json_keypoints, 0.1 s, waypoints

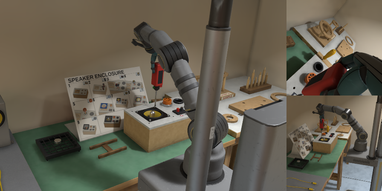R 538 -162 317, 0 0 -100, -1 -100 0, 36, tips 12 13 105, 20 61 106, 5 62 105. Base. Camera -491 657 729, 75 -54 -38, -57 -82 5
{"arm": {"points": [538.2, -162.1, 437.2, 537.9, -133.5, 317.4, 537.5, -189.7, 317.1], "thumb": [11.7, 12.6, 104.5], "index": [20.1, 61.2, 105.5], "middle": [5.0, 61.6, 105.1]}, "base": [0.0, 0.0, 0.000]}

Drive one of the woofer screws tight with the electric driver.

{"arm": {"points": [537.9, -162.2, 434.9, 538.3, -141.3, 314.9, 538.0, -182.8, 314.8], "thumb": [14.4, 38.7, 98.4], "index": [18.1, 47.8, 101.8], "middle": [4.6, 49.1, 101.1]}, "base": [-0.8, 0.6, 0.000]}
